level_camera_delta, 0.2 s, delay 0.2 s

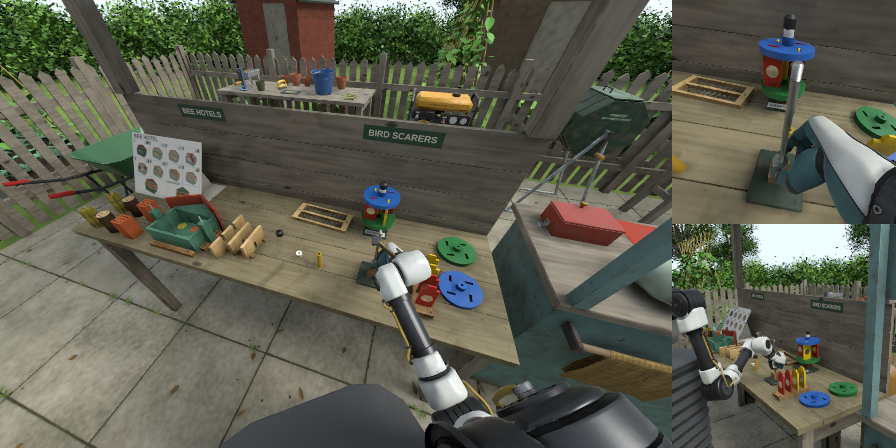R 135 607 468, -44 87 22, 46 0 89, 10, tips 16 28 124, 15 61 126, 6 44 64, -10 42 57, -21 41 52. Base. Camera 689, 0 68 73, 100 0 0

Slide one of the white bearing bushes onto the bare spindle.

R500517501500500500490t501508498i501492498m500500500r500501499l500500500 B500500500
